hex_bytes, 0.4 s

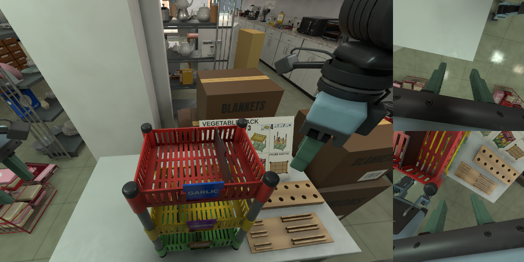R 190 210 188, 0 100 0, 64 0 77, 45. L -384 304 180, 0 100 -1, 9 -1 -100, 45. Base. Head -7 40. Camera 658, 0 64 77, 100 0 0

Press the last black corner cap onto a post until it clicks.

4D2B029A080080080097C800800800800800800970800800800800800
